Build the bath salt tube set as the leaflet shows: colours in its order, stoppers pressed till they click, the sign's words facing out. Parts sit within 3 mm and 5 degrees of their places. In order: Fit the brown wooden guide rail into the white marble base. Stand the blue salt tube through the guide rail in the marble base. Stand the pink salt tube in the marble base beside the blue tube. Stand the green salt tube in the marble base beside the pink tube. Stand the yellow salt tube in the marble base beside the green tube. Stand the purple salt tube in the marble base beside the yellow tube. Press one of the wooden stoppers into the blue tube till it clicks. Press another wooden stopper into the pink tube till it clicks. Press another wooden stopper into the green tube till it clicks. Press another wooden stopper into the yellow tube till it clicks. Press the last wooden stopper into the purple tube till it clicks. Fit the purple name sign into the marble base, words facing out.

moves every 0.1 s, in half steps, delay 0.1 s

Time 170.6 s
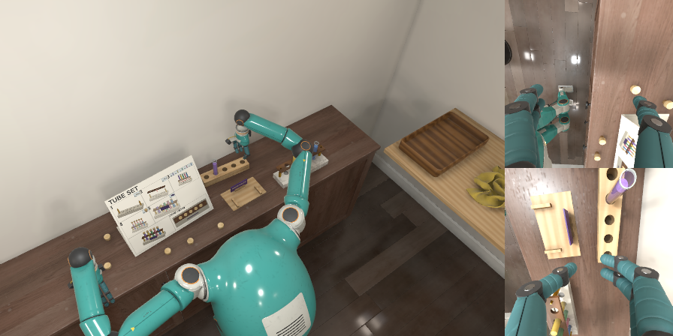C551 R492856556500600500448500586034t500474645i512525647m488525647e561818528 L365859391500600500444500583126t500575645i512426647m488426647e398818326

R393502490
R400502489501502502500
R410502492501502502500
R432502494e437494490
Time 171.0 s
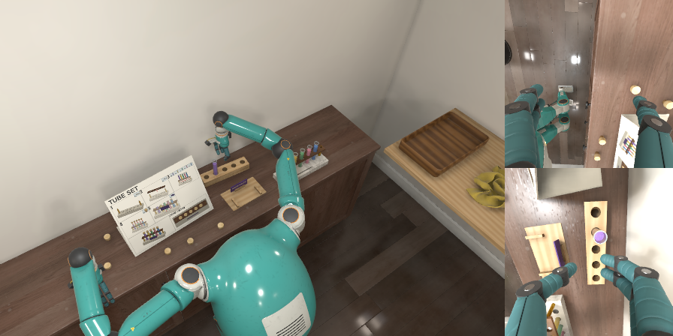C551 R469856554500600500450500586034t500474645i512525647m488525647e539819530 L365859391500600500444500583126t500575645i512426647m488426647e398818326

R458502496
R482498500
R494500499
R500500500
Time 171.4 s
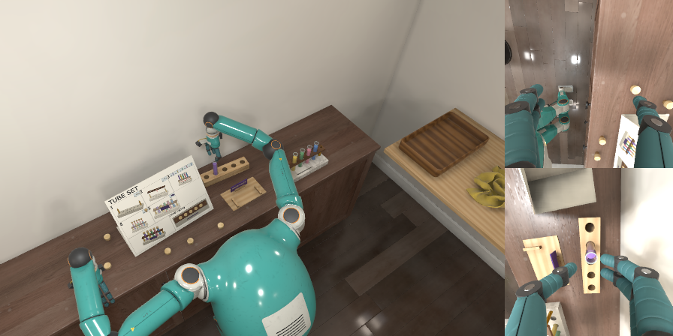C551 R461856553500600500450500587034t500474645i512525647m488525647e529818528 L365859391500600500444500583126t500575645i512426647m488426647e398818326

hold
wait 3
R500512500
R500524500
R501532502
